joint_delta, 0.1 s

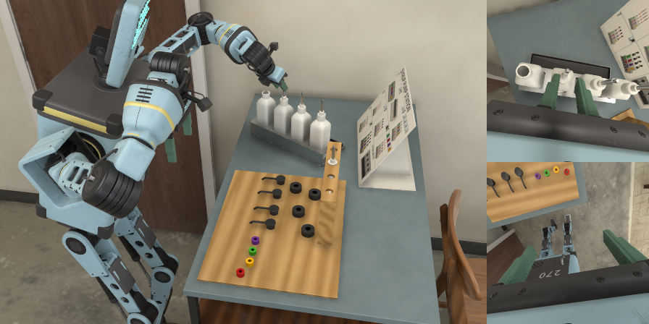R joints 132 41 -68 113 127 -115 85, 318 -181 433, 0 0 -100, 0 -100 0, 110. L joints 136 71 -114 117 -115 97 -79, 461 469 256, 32 50 -80, 85 -53 1, 26. Torso joints 482. Base. Camera 741 -1183 1172, -20 77 -60, 97 23 -4

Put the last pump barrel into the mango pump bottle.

R500500500499499499499500 L511445504494535496511504 B500500500
